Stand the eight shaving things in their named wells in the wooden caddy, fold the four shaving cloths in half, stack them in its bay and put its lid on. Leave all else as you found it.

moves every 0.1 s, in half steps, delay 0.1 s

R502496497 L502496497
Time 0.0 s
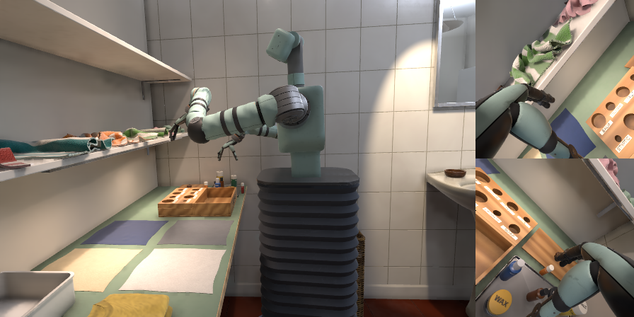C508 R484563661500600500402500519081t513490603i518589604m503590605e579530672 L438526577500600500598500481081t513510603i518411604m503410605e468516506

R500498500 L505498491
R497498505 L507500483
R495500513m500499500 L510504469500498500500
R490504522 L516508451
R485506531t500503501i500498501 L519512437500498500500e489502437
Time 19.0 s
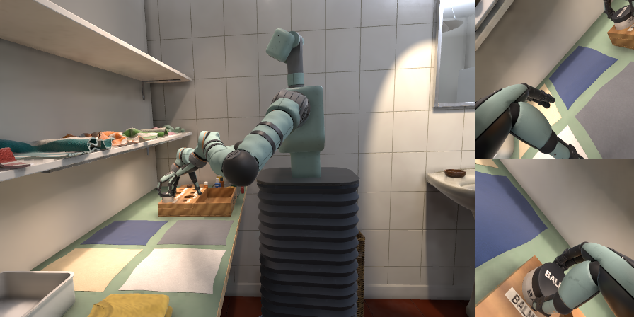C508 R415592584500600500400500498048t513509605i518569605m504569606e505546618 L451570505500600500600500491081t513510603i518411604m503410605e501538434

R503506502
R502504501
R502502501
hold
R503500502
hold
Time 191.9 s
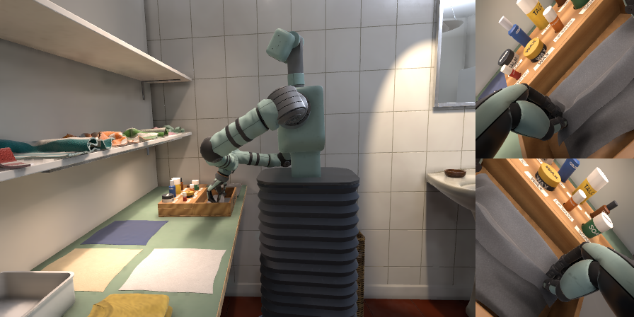C508 R476603631518598499402518509000t514535603i517547605m504547604e562563646 L472603585518598499598482491000t517462603i518453605m504458602e477534512

R506484497499500497500 L506486497499500497500
R506488497499500497500 L505488496499500497500
R505490496 L505490496499500497500
R504492497501500498500 L504492497
R504494497
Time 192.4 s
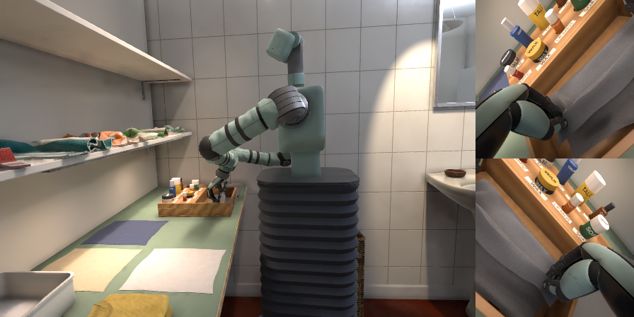C508 R477600630520598498402520509000t514535603i517547605m504547604e562563646 L473601584521598498597479491000t517462603i518453605m504458602e476532511

L502496497
L502496497
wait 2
L503498499
R504498497498500499500 L505498498501500498500
R508500498499500497500 L508500498
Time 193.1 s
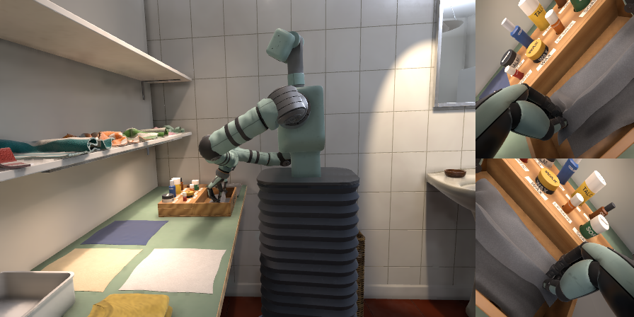C508 R477600630521598498403521509000t514535603i517547605m504547604e562563647 L473600584521598498597479491000t517462603i518453605m504458602e476532511

R513500498500500496500 L511502497499500497500
R515502497500500496500e506504494 L515502497498500495500
R515502497500500496500 L515502497500500496500
R513504498500500496500 L514504496500500496500
R511508497 L511508497
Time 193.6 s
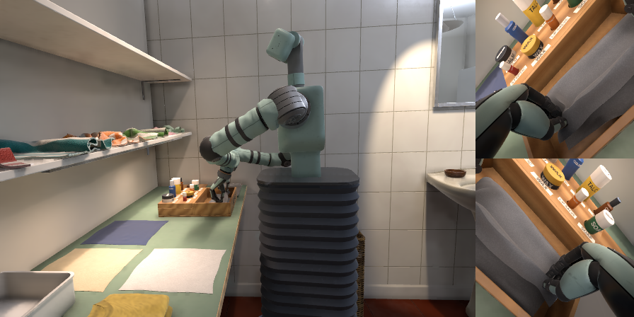C508 R481602630525597498404525509000t514535603i517547605m504547604e564563646 L477602584525597498596475491000t517462603i518453605m504458602e477533511

R505512498 L505512498
R501512498 L501512498
R497512498501500503500 L497512498501500503500
R494510499500500504500 L494510499
R494508499500500504500 L494508499502500505500
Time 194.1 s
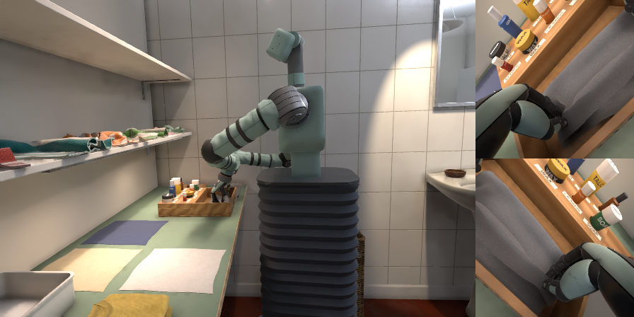C508 R481606630524597498403524509000t514535603i517547605m504547604e564564645 L477606584525597498597475491000t517462603i518453605m504458602e478535512

R494508499502500505500 L494508499502500505500
R495506497 L494506499500500504500
R497504498501500503500 L497504498
R498502499 L498502499501500503500
L499500497
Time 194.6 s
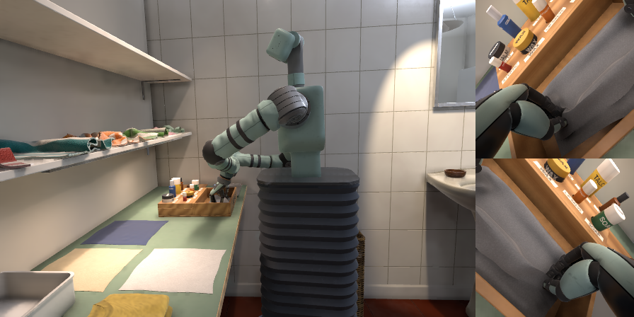C508 R479608630521598498403521509000t514535603i517547605m504547604e565564644 L475608584521598498597479491000t517462603i518453605m504458602e479536512

hold
R499496497 L501498498
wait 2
Li498521489m500505498
Rt502518491i500487494m500496497 Lt498484491i498514493m500500499
Rt500500499i500501499m500505500 Lt496503499i499499498m499490502
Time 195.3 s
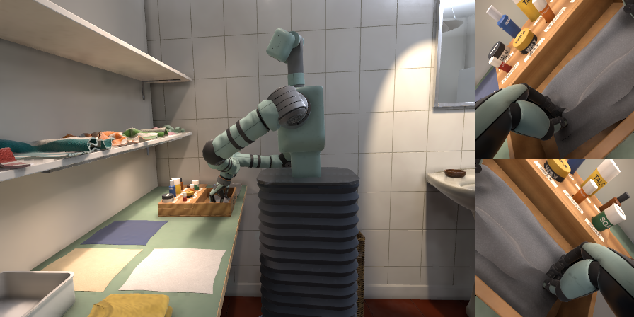C508 R479608630521598498403521509000t514535603i517547605m504547604e564564644 L475608584521598498597479491000t517462603i518453605m504458602e479536512

Rt499486502i500510501m500511501 Lt496517502i501489500m499484503
Rt498483502i499512501m500511501 Lt496519502i502488500m499488502
Rt499484502i500512501m500509501 Lt497518502i502489501m500490501
Rt499492500i500505500m500504500 Lt499508501i501495501
Rt500498500m500501500 Lt500502500i500499500
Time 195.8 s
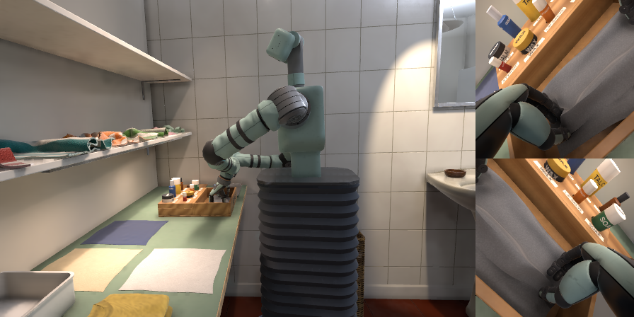C508 R479608630521598498403521509026t513520605i518559606m503559605e564564644 L475608584521598498597479491026t512480604i518441605m503443605e479536512

Li500501500
hold
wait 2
R503494499 L502494497
R503488499 L504488497
R504480497499500502500 L504480497
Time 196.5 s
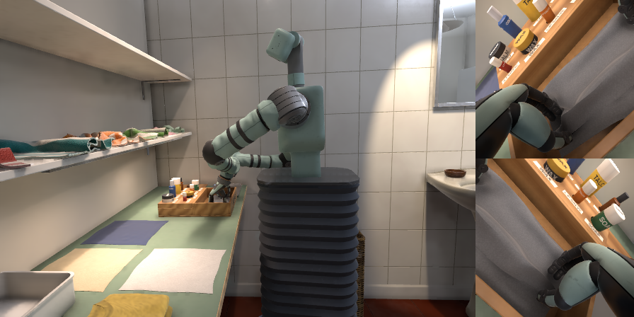C508 R479608630521598498403521509027t513520605i518559605m503559605e564564644 L475608584521598498597479491027t513480604i518441605m504441605e479536512

R504472497501500503500 L502474497501500503500
R502466497502500505500 L501468498500500504500
R499464497501500507500 L500462500501500507500
R498462499501500507500 L498462499501500507500
R498462499501500507500 L499462497501500507500
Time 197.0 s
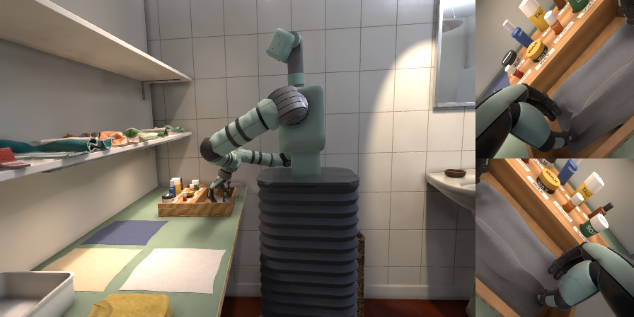C508 R479600630516599499402517509027t513520605i518559605m503559605e565563646 L475600584517599499598483491027t513480604i518441605m504441605e477533512

R499464497502500505500 L499464497502500505500
R499468497500500504500 L499468497500500504500
R499472497500500504500 L499474497500500504500
R501478498500500504500 L500478500500500504500e494484506
R501484498 L501484498
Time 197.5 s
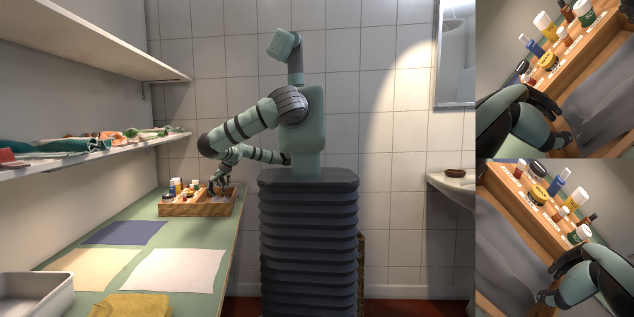C508 R478592630511599499401511509027t513520605i518559605m503559605e565562647 L474592584512599499599488491027t513480604i518441605m504441605e474529511

R501490498 L501490498501500503500
R499494497502500501500
hold
hold
hold
Ri500499500m500499500 Lt500498500i500501500
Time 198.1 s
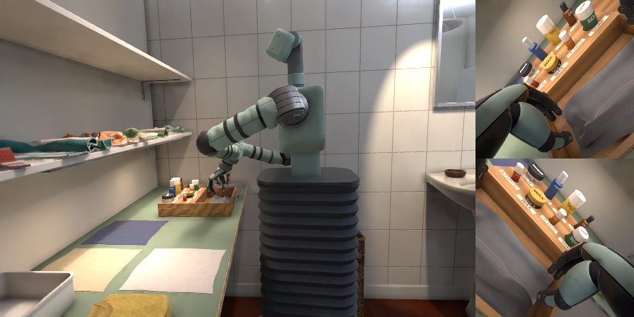C508 R478591630510599499401510509027t513520605i518559605m503559605e565562648 L474591584510599499599490491027t513480604i518441605m504441605e474527512

R504498497499500497500t500501500m500499500 L504498497499500497500t501493499i500504499m500502500
R505500498500500496500t500506499i500497500 L504502497500500496500t500498500i500501500m500500501
R505502498500500496500t500503500m500498500 L505504498499500493500t501492499i500506499m500503500
R506504497499500493500t500506499i500496499 L505504498499500493500t499501500i500500501m500501500
R506506497499500490500t501511497i500492498m500495499 L505504498499500493500t500496499i500502499m500502499
R505506498499500490500t500501500i500499500m500499500 L506504497500500491500t501488497i499507498m500505499
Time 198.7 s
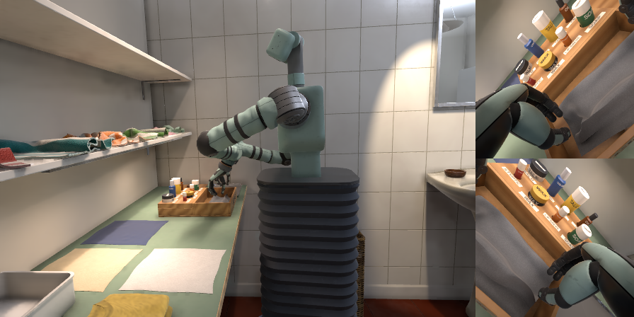C508 R479592630516599499402516509019t513524604i517555605m503557605e564562648 L475592584516599498598484491018t513475604i518445605m504443605e474528512

R505504498499500493500t501507498i500495499m500497499 L508506498500500491500t500502501i499500500m500501500
R506504497499500493500t499495501i500502501m500499500 L507506499500500491500t500497500i500504500m500502500
R506504497500500491500t500503500i500498500m500498500 L505506498498500492500t499505502i500497502m500500501
R506504497500500491500t499496502i500501501m500499501 L506506497498500492500t500499500i501500500m500501500
R506506497499500493500t500502500i500498500m500499500 L508504498500500491500t501490497i500505498m500504499
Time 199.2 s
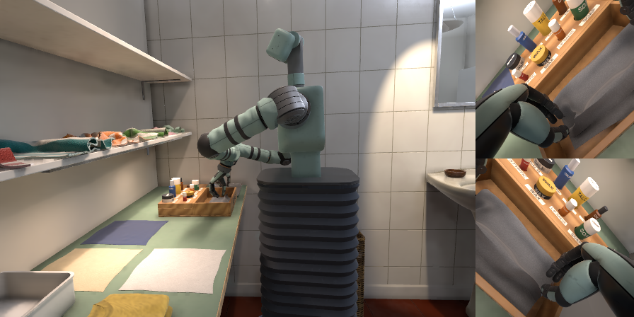C508 R480594630523597498403523509013t513528603i518552605m503554605e562561648 L476594584523597498597477491012t513471604i517448605m504445605e475530511

R506506497498500492500t501512496i500491497m500495498 L505504498500500491500t500501500i501500500m500501500
R506504497499500490500t500500501i500499500m500499500 L505506498499500493500t500494498i500504499m500502499
R505504498500500491500t501506498i500497499m500498499 L508506498499500493500t499505502i500497502m500500501
R505504498500500491500t499494502i500503502m500501501 L508506498500500491500t500501500i500499500
R508506498500500491500t500501500i500501500 L505506498499500490500t501492497i499505498m500503499
